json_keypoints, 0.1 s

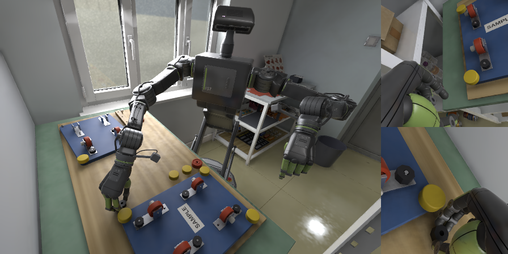R 707 -136 24, 0 -1 -100, 100 4 0, 18, tips 15 28 124, 24 61 126, 6 61 125, -10 40 61, -21 40 55. L 477 334 176, 0 0 -100, -99 17 0, 14, tips 15 -26 124, 15 -67 125, 6 -43 74, -9 -40 66, -21 -39 59. Base. Camera 972 176 565, -81 -28 -52, -37 93 8
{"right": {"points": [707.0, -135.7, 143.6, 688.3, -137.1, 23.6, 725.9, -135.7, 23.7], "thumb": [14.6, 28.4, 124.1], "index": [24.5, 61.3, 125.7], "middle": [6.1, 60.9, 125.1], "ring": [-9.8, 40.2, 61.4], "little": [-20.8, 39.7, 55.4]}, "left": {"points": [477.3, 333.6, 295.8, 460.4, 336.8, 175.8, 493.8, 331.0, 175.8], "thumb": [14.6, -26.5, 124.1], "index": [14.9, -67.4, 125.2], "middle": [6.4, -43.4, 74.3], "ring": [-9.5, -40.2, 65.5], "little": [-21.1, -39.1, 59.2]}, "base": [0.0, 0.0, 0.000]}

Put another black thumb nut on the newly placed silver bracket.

{"right": {"points": [707.0, -135.5, 143.5, 695.6, -136.7, 23.5, 718.4, -135.8, 23.5], "thumb": [17.6, 48.8, 117.6], "index": [22.3, 49.5, 121.9], "middle": [5.9, 52.1, 121.9], "ring": [-9.8, 40.2, 59.0], "little": [-20.8, 39.4, 53.9]}, "left": {"points": [477.4, 333.6, 295.7, 460.3, 337.0, 175.8, 494.0, 331.1, 175.7], "thumb": [13.9, -26.2, 124.0], "index": [14.4, -67.6, 124.9], "middle": [6.4, -43.5, 74.5], "ring": [-9.5, -40.2, 65.6], "little": [-21.4, -39.1, 60.1]}}
